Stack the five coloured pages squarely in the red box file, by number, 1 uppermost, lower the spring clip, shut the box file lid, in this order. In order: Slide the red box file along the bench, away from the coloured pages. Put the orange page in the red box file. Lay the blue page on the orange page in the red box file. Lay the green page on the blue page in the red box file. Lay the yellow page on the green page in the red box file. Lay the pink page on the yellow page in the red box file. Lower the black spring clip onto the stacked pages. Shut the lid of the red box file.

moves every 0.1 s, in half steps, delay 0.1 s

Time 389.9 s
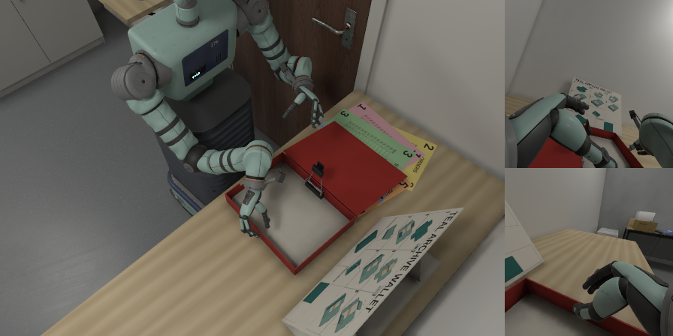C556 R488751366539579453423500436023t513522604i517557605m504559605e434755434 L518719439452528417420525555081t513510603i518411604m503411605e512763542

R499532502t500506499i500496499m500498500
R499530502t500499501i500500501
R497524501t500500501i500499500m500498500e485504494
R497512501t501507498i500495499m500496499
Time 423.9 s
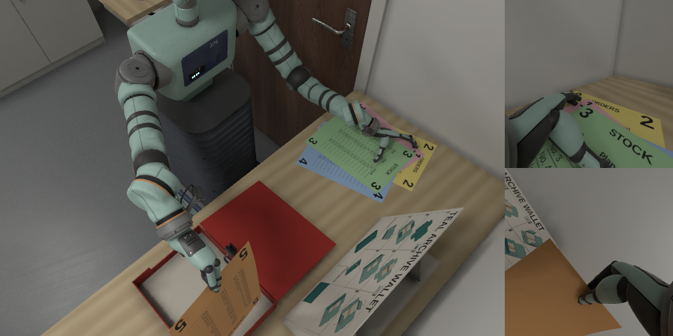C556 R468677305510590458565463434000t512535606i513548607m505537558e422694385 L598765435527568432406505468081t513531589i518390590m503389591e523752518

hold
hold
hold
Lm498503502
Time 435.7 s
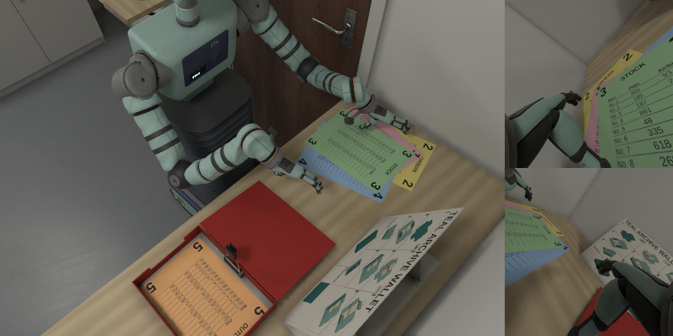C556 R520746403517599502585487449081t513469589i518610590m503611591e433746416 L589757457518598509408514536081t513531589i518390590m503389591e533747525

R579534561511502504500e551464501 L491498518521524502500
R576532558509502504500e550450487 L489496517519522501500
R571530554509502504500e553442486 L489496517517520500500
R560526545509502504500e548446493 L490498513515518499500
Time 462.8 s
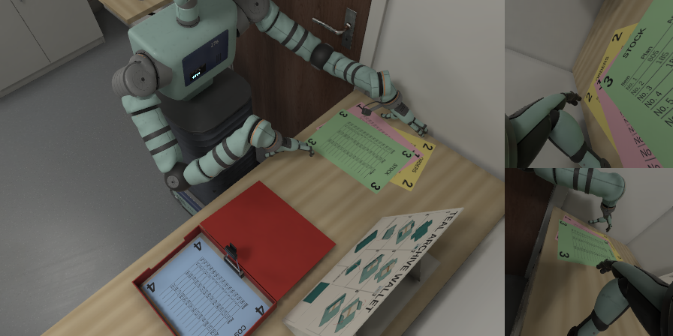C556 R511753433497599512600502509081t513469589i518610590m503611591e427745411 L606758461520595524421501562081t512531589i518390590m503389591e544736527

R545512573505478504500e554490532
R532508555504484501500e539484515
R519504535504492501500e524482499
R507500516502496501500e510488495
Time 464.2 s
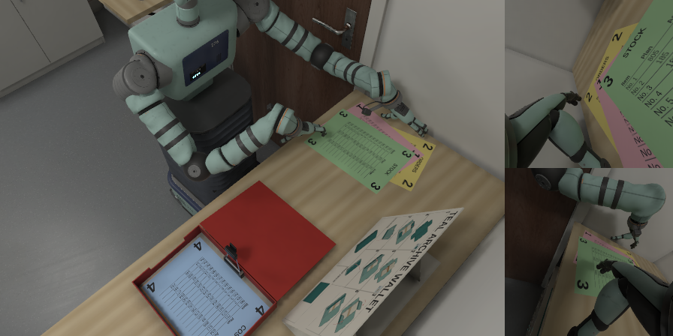C556 R521756450490598515596506527081t513469589i518610590m503611591e440741416 L606758461520595524421501562081t512531589i518390590m503389591e544736527

R497520501 L498526499
R497524501 L498530499
R497520501 L497528501
R496518499 L496522500
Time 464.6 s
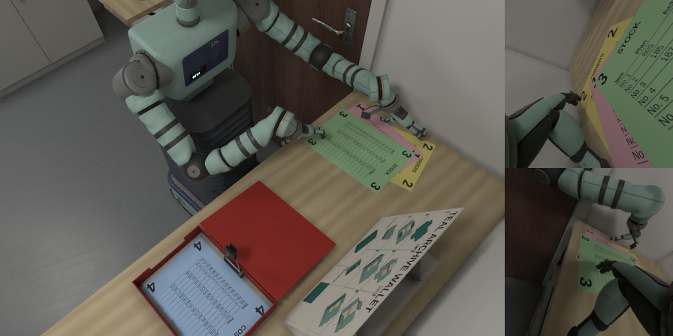C556 R522761451490598516596506527081t513469589i518610590m503611591e438744418 L606764461520595524421501562081t512531589i518390590m503389591e542737528

R496518499 L496514500
R497516501 L497506501
R496512500 Li500501500
R484506496 Lt501500500
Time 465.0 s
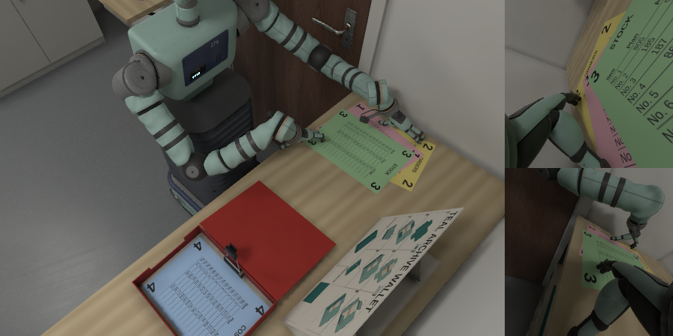C556 R521765451490598515596506527081t513469589i518610590m503611591e437745419 L606767461520595524421501562081t512531589i517389590m503389591e542738528

R469500492
R455498489
R449498487m500498502 Lt502500500i501501501
R448498486m499497502e458514488
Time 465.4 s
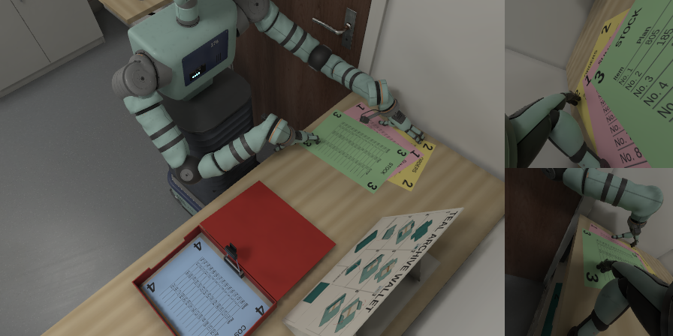C556 R514766449491598515596505527081t513469589i518610590m504612590e429748415 L606767460520595524421501562081t512531589i517389589m503389591e542738528

R449498487 Li501502501
R449500487
R449500487
R449498487m500496502 Li501502502
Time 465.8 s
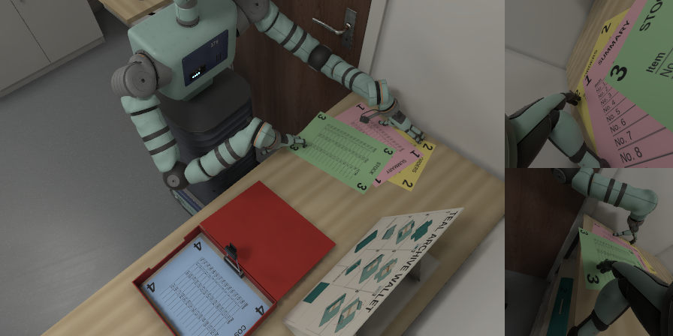C556 R504766446491598515596505527081t513469589i518610590m503612590e421750414 L606767461520595524421501562081t512532588i517389589m503389591e542738528

R448498486501500503500
R448500486
R451500487 Lt502499501
R457500490e463502496
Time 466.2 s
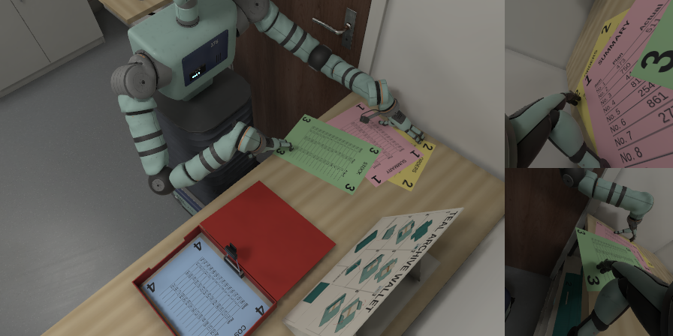C556 R493766443491598516596505527081t513469589i518610590m504611590e410750410 L606767461520595524421501562081t512531588i517389589m503389591e542738528

R467500491 Lt503499501i502503502
R483500495
R494496498
R498480499
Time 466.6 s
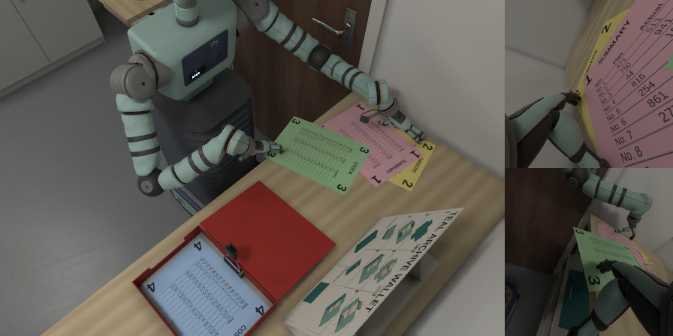C556 R486766441491598516596505527081t513469589i518610590m504611590e403751409 L606767461520595524421501562081t513531589i518389589m503389591e542738528

R499462502m499497502 Li501503503
R499456502m500501500
R500460500m500502499
R500474500
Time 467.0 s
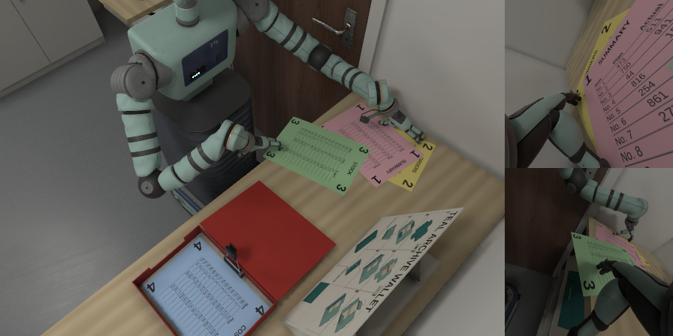C556 R486759441490598516596506527081t513469589i518610590m503609592e407746404 L606767461520595524421501562081t513531589i518390590m503389591e542738528

hold
hold
hold
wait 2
R501498503 Li501503502
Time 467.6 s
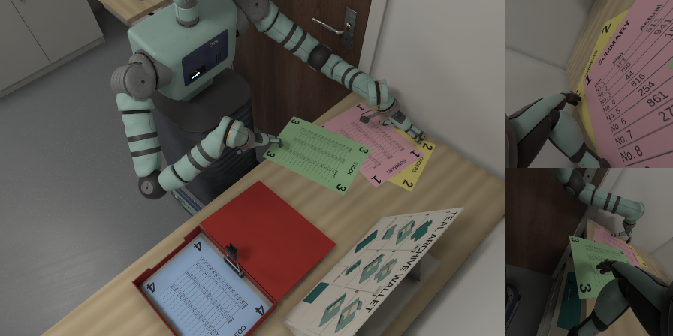C556 R486757441490598516596506527081t513469589i518610590m503610591e407745404 L606767461520595524421501562081t513531589i518390590m503389591e542738528

hold
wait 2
Ri500499501
R500498500t500504504i498495505m500483506
Rt501510509i497487510m500453503
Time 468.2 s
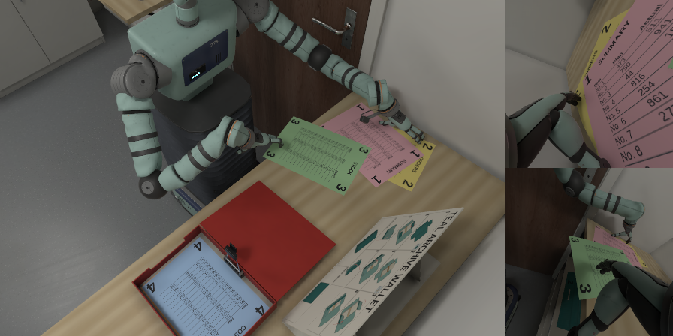C556 R486757441490598516596506527081t513469589i517610590m503609591e407745404 L606767461520595524421501562081t513531589i518390590m503389591e542738528

Rt502516512i496485510m501434481 Lt501500501
Rt500515510i497484509m502448467
Rt500511506m501475472
Rt499506503m501493487
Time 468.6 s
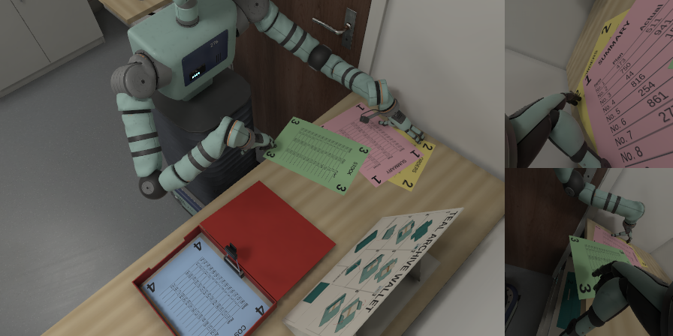C556 R486757441490598516596506527069t513485602i513593602m504540572e407745404 L606767460520595524421501562081t513531589i518390590m503389591e542738528

Rm500498495 Li501503502
Rm500499497 Lt502499501
R501498503498504499500t500501500i500499500
R503498503495510496500
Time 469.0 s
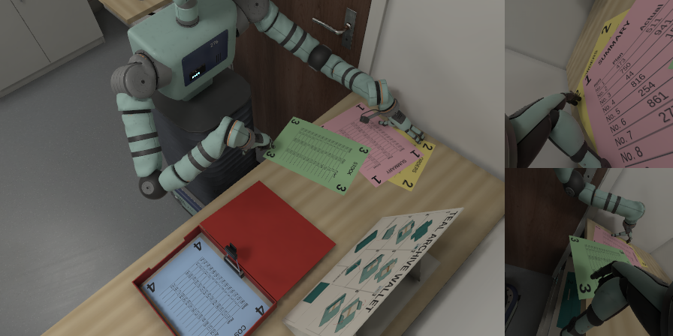C556 R486757441490598515597506526060t513490603i513589604m505537563e407745404 L606767460520595524421501562081t513531589i518390590m503389591e542738528

R509496505490516494500t500503501i500498501e508512514 Lt501499500
R512496507486522492500i500498501e515514517
R514496508482528491500t500504501i500496501e518512515
R515496510480530490500e522514519 Li502504502
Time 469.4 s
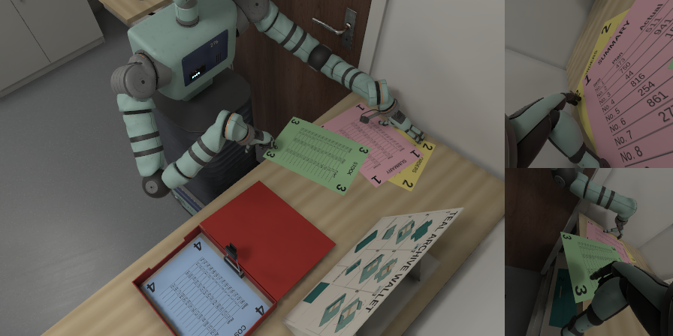C556 R489757442496600508599503512057t513492604i513587605m505537563e409747406 L606767460520595524421501562081t513531588i518390590m503389591e542738528

R515496510480530490500t500503501i500497501
R515496510481532488500t500506501i500495501m500500498
R513496510481532488500t500503500i500497500m501500500 Li501503502
R512496509480530490500t500503500i500497500
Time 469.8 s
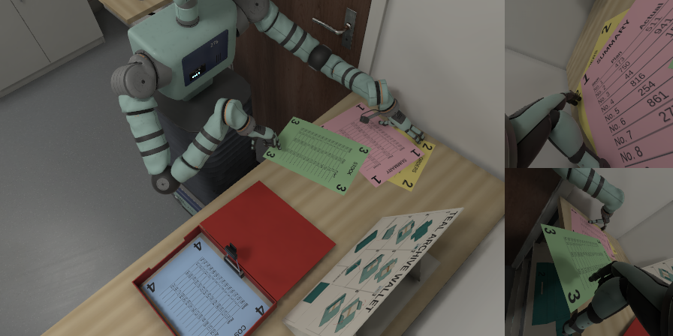C556 R493756443505600493599494488049t513497605i513581606m505537562e414750411 L606767460520595524421501562081t513531588i518390589m503389591e542738528

R511498511480530490500t500502499i500498499m500500501
R511498511480530490500t500503500i500497500
R513498511481528488500t500503500i500496500 Lt502499502
R516498515483524483500t500504500i500496500
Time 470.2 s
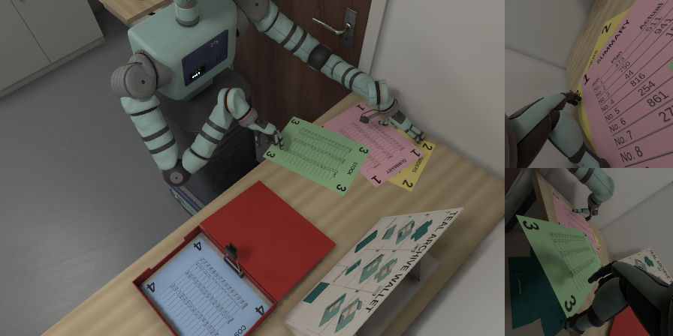C556 R496756445510596475592482465043t513501605i513577606m505537563e422756423 L606767461520595524421501562081t513531588i518390589m503389591e542738528

R516498519484516475500i500496500 Li501502502
R513498522484506470500t500503500i500496500e507486481
R506502528485502466500t499503500i499496500e503486475
R500506532486502464500t499503500i499496500e501492486
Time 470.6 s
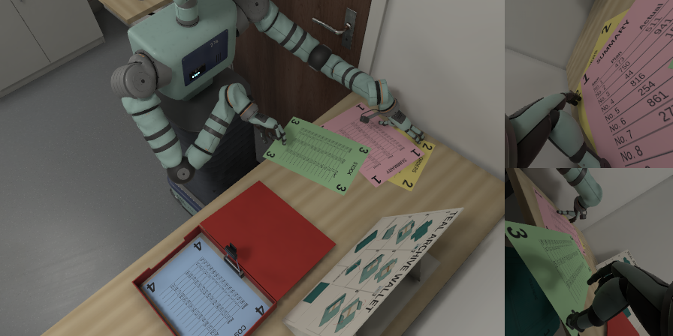C556 R500756450528589463582458462037t513505605i513572606m505537563e423755422 L606767461520595524421501562081t513531589i518390590m503389591e542738527

R498510533485502466500t500503500i500496500e500498496 Li501502502
R494512532485502466500t500503500i500496500
R493514529486502464500t500503500i500496500
R493516529486502464500t500503500i500496500 Lt501500500i500502502
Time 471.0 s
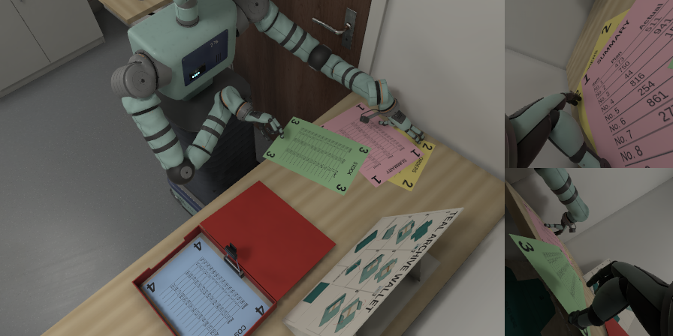C556 R500759457549573453567434466031t513508605i512567606m505537563e423755423 L606767461520595524421501562081t513531589i518390590m503389591e542738527

R493516529485502466500t500504500i500495500e505506515
R495516530485504466500t500504500e507508520
R495518530485504466500t500504500i500495500e504512527
R492520531486502469500t500504500e501514530
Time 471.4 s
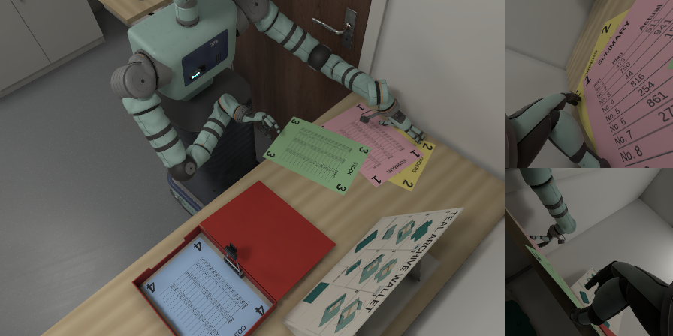C556 R499762463565552444546415474024t513513605i513562606m505537563e424758428 L606767460520595524421501562081t513531589i518390590m503389591e542738528

R492516525489500474500t500505500i500497500
R495510517492500482500t500505500
R498506512496502488500t500505500
Rt500504499i500495499m500500499
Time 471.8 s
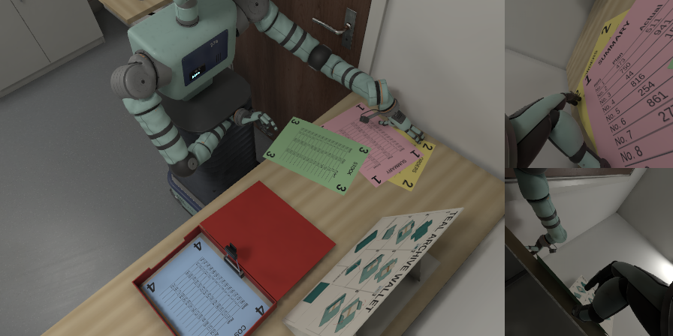C556 R498765467571538441532407479017t513518605i513559606m505537563e423760433 L606767460520595524421501562081t513531589i518390590m503389591e542738528

Rt500502500i500499500m500499500 Li501503501
Rm500500501
Ri500502500m500500501
hold
Rt500501500i500499500
R504498495
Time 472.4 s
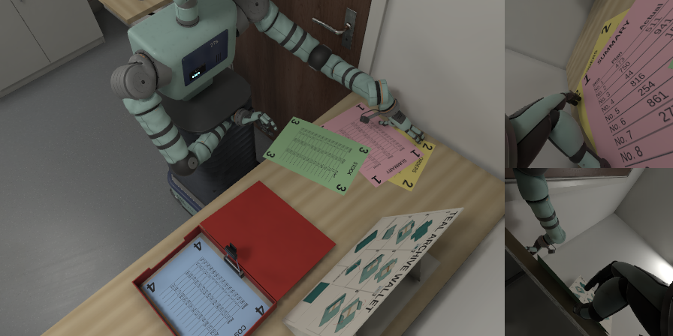C556 R498765467571538441531407479015t513520605i513559605m505536563e423760434 L606767461520595524421501562081t513531589i518390589m503389591e542738527

R516498487t500501500i500499500
R522496481t500503499i500497499m500500499
R526496478t500505499i500495499m500500498
R525498480t500502500i500498500m500500499 Li501502503
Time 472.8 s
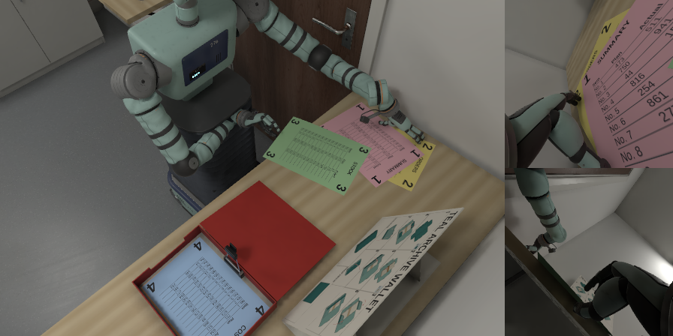C556 R502765464571538441531407479012t513522604i513556605m505536562e426759432 L606767460520595524421501562081t513531589i518390589m503389591e542738527

R522498483499498502500t500503500i500498500m500500499
R513496488i500498500m500500498
R505498493500500500500t500501500i500499500m500500501 Lt501500500
Rt500498500i500501500e508496497
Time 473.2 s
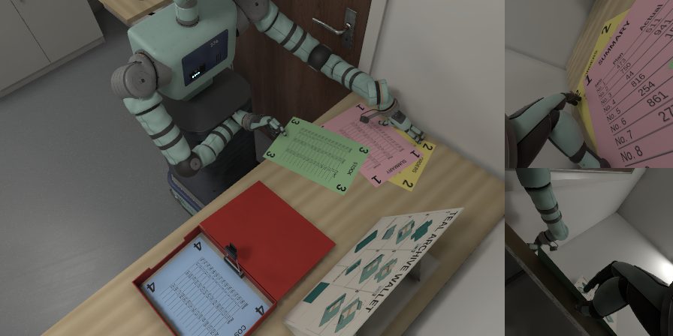C556 R506765461571538441532408480007t513525604i513554605m505536560e427757430 L606767460520595524421501562081t513531589i518390590m503389591e542738528

Rt499499500
Rt500504500i500497500
Rt500504500 Li501503501
Rt500504500
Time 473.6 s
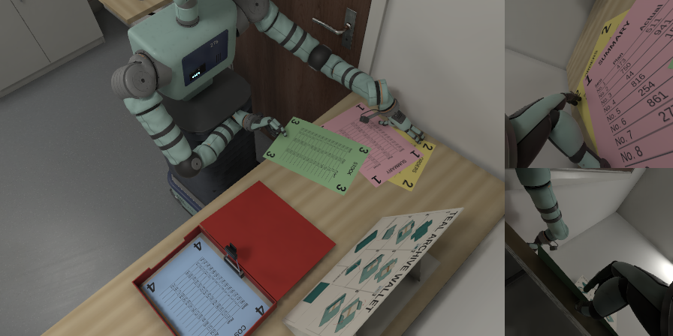C556 R506765461571538441532407480008t513525604i513554605m505536562e428757430 L606767460520595524421501562081t513531589i518390590m503389591e542738528

Rt499504500i500496500
hold
Rt500504500i500496500
Rt500504500i500496500
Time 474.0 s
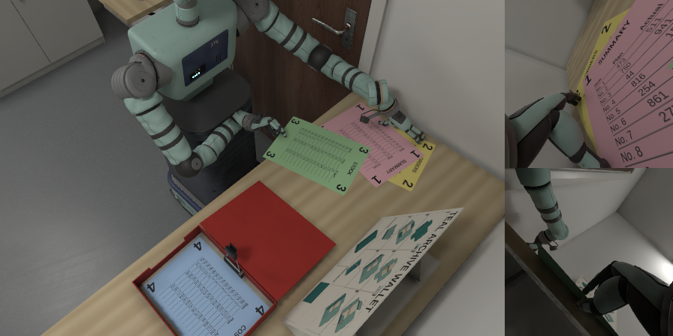C556 R506765461571538441532407480000t512530604i513549605m505536562e428757430 L606767460520595524421501562081t513531589i518390589m503389591e542738527

Rt500504500i500496500
Rt500504500i501496500
Rt500504500i501495499 Li501503503
Rt500505500i501494499
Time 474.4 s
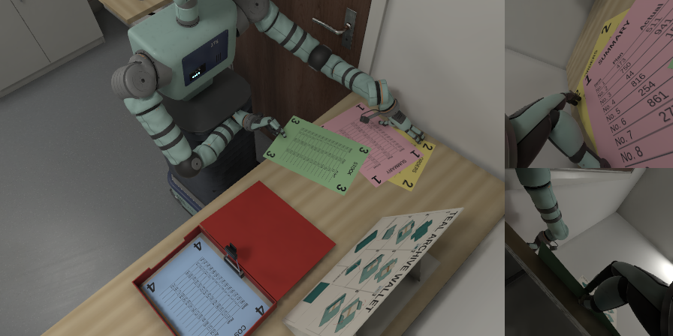C556 R506765461571538441532407480000t513533605i514546606m505536562e428757430 L606767461520595524421501562081t513531589i518390589m503389591e542738527

Rt500506500 Lt500499501
Rt500507499i500496499
Rt501509497i501492497m500500499
Rt501510497i502490497m500500498
